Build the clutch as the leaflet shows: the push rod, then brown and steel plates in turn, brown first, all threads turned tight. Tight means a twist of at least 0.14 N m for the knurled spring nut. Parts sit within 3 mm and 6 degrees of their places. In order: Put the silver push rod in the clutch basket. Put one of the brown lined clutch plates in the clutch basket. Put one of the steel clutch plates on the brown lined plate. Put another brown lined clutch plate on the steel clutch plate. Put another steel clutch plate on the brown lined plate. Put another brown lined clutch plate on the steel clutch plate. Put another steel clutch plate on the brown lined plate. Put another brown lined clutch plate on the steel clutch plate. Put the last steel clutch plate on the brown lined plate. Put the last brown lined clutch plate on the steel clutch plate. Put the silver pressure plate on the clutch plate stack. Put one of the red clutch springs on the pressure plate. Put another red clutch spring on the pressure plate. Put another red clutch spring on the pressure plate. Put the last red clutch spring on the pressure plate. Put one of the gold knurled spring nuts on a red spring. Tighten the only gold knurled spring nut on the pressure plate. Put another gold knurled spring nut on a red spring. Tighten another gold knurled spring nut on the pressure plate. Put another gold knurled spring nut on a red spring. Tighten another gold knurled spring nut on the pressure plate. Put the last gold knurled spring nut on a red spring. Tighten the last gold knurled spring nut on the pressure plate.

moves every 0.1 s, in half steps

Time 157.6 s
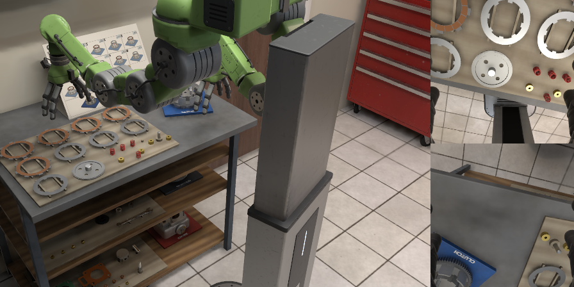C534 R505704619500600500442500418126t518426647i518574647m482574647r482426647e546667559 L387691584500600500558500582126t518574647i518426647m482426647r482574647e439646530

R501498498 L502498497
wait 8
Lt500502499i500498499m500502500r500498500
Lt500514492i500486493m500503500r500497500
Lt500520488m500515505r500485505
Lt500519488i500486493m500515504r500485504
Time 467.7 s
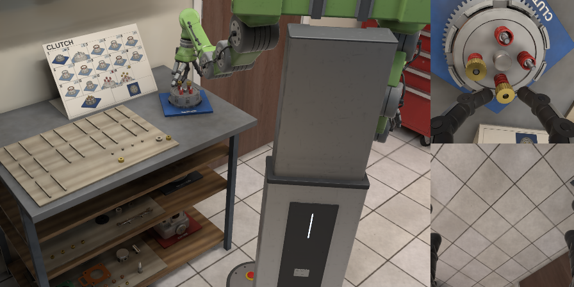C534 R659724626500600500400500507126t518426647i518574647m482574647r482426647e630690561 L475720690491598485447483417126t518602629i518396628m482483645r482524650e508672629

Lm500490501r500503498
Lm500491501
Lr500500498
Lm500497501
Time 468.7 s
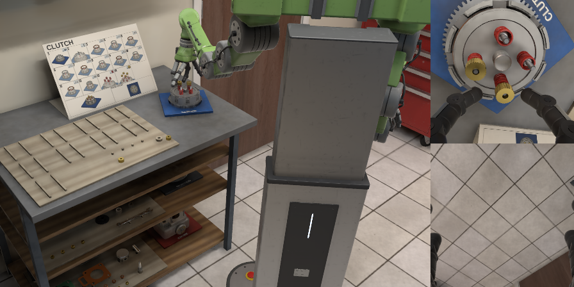C534 R659724626500600500400500507126t518426647i518574647m482574647r482426647e630690561 L475720690492599486447484417126t518601630i518396628m482472647r482528647e508673628

L495480489530496482500t500499501
L498484493527472487500
L502492501511442495500t500501499
L504498508501418498500
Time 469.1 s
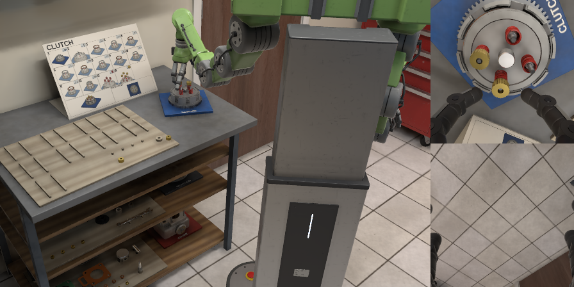C534 R659724626500600500400500507126t518426647i518574647m482574647r482426647e630690561 L475718690500600500464500407126t518601630i518396628m482472647r482528647e506677623

L504498515500404500500
L501500516500396500500
L499498514500394500500
L495496511502396501500
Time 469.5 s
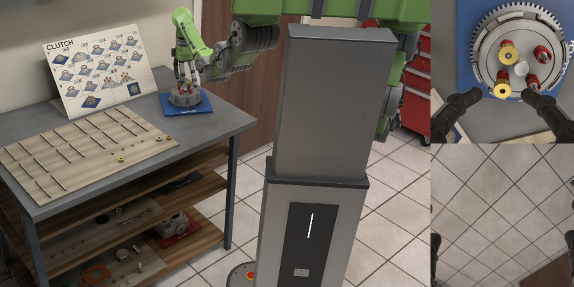C534 R659725627500600500400500507126t518426647i518574647m482574647r482426647e630690561 L475718694500600500534500406126t518601630i518396628m482472647r482528647e505675625

L493496510502398501500
L493500507502408501500
L492504504500424500500
L496508502502454501500
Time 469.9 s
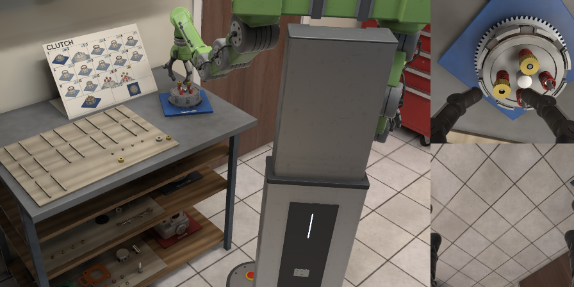C534 R659724626500600500400500507126t518426647i518574647m482574647r482426647e630690561 L473719696500600499586500450126t518601630i518396628m482472647r482528647e504673627

L498512499
L502510497
L502502497501500498500
L501498498
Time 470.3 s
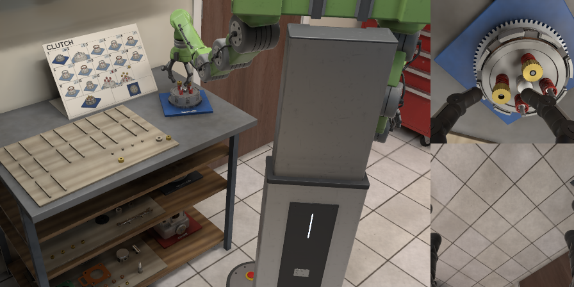C534 R659724626500600500400500507126t518426647i518574647m482574647r482426647e630690561 L473720696500600500588500453126t518601630i518396628m482472647r482528647e504674627

hold
Lm500508500r500492500
Lm500507501r500492501
Lm500507501r500492501
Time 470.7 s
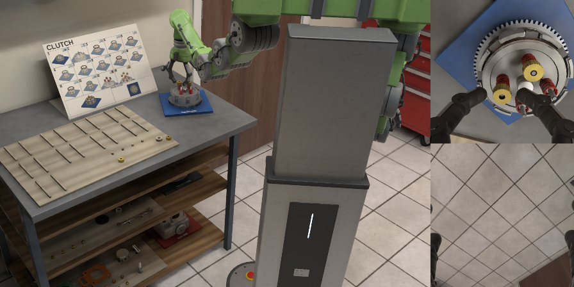C534 R659724626500600500400500507126t518426647i518574647m482574647r482426647e630690561 L473721696500600500588500453126t518601630i518396628m482478647r482522648e504673627

Lm500508500r500491500
Lm500509499r500492499
hold
Lr500494498
Lm500507499r500491497
Lm500510498r500488496
Lm500511497r500487495
